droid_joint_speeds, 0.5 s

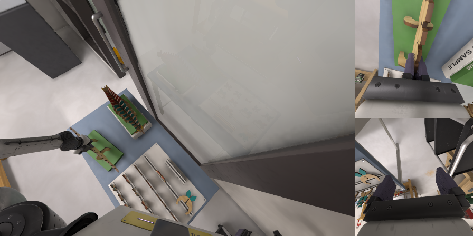R joints -66 21 19 133 -149 87 -139, -23 -370 184, -30 7 -95, -62 -77 14, 94. L joints 57 85 -123 98 66 -26 -82, 210 563 136, 0 0 -100, 93 -37 1, 6. Torso joints 683. Camera 215 13 920, 36 9 -93, 24 -97 0

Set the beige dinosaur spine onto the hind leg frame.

[0.00, 0.00, 0.00, 0.00, 0.00, 0.00, 0.00, 0.00, -0.03, -0.04, -0.01, -0.04, 0.02, 0.05, 0.00, 0.81, 0.000]
